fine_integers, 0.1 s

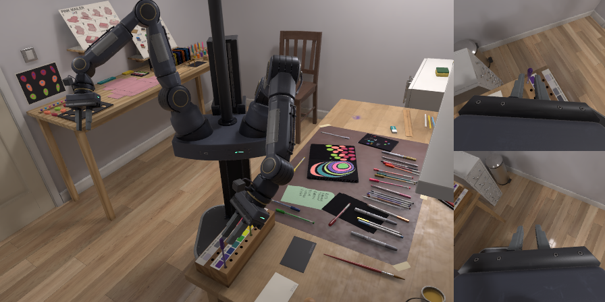R 313 -481 347, 60 2 -80, 3 -100 0, 24. L 682 62 174, 35 -61 -71, -86 -50 1, 20. Base. Camera 1304 171 820, -85 -12 -51, -8 99 -10
31320,-48079,34713,-29646,-474,-9987,2397,68201,6163,17399,22554,-12934,9187,1993,0,0,0

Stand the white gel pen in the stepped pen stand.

31275,-48061,34716,-29653,-474,-9991,2397,65793,9710,20054,23109,-12138,8563,1993,-12,0,-3
